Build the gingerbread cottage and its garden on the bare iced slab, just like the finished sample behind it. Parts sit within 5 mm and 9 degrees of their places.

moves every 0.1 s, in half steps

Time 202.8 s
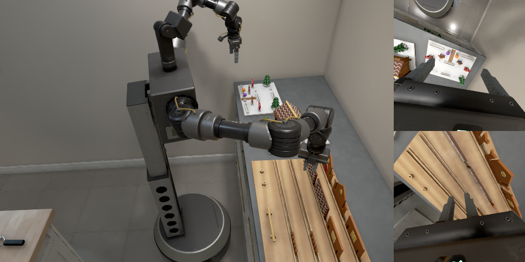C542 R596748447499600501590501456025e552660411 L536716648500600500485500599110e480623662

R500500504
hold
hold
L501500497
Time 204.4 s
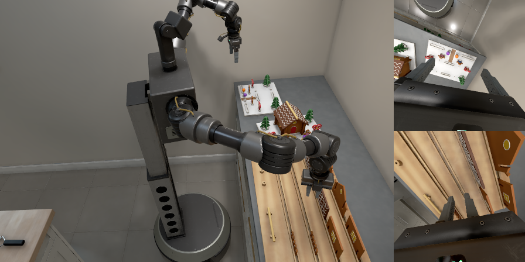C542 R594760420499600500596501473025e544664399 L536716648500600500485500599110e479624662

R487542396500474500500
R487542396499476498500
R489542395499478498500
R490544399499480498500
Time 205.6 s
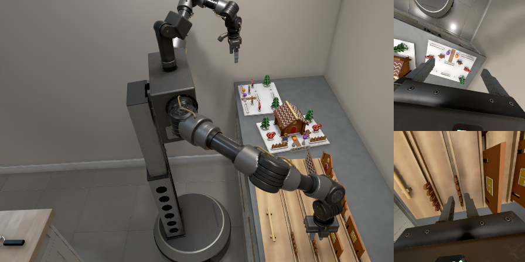C542 R590780387500600500600500496025e538676391 L536717648500600500485500599110e479624662

hold
R498510501499500498500
R497524499
R497538499
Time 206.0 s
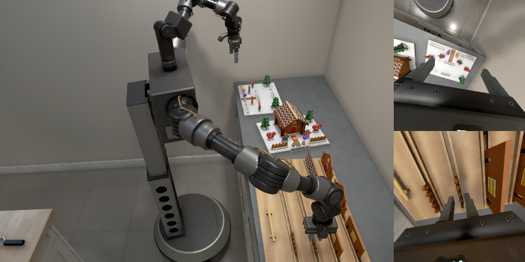C542 R590783387500600499600500496025e538677391 L536717648500600500485500599110e479624662

R500544500
R500540500
R500530500
hold
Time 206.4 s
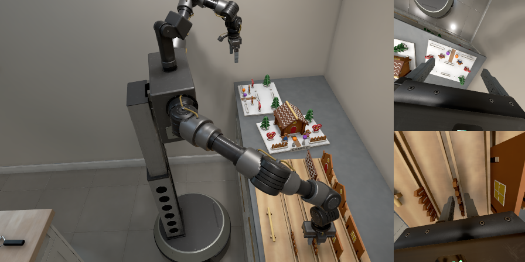C542 R590790387500600499600500496025e540682393 L536716648500600500485500599110e479624662

R500504500
hold
R500500500502500499493
hold
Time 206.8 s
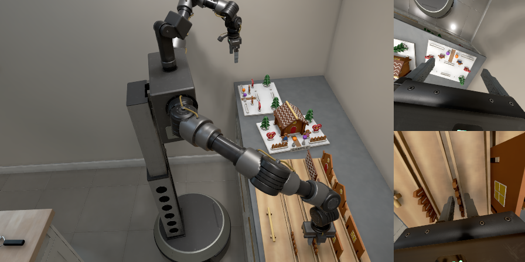C542 R590790387501600500600499496025e540683393 L536716648500600500485500599110e479624662

hold
hold
hold
hold
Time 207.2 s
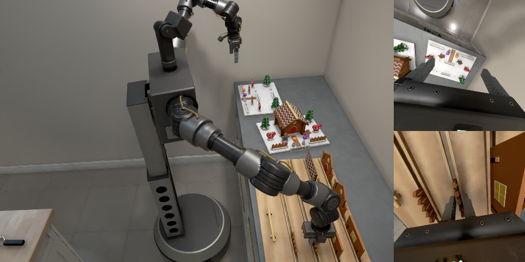C542 R590790387501600500600499496018e539683393 L536716648500600500485500599110e479624662

R497500499500500500493
hold
R500500500500500500497
hold
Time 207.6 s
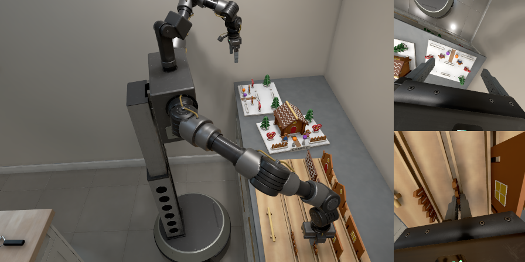C542 R590790387501600500600499496007e539683393 L536716648500600500485500599110e479624662

R500500500500500500497
hold
hold
hold
R500482500
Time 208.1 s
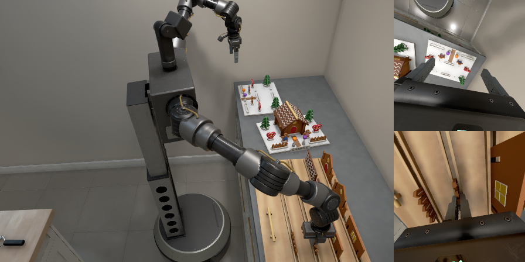C542 R590790387501600500600499496007e539683393 L536716648500600500485500599110e479624662

R500464500
R500436500
R498414501
R500396500
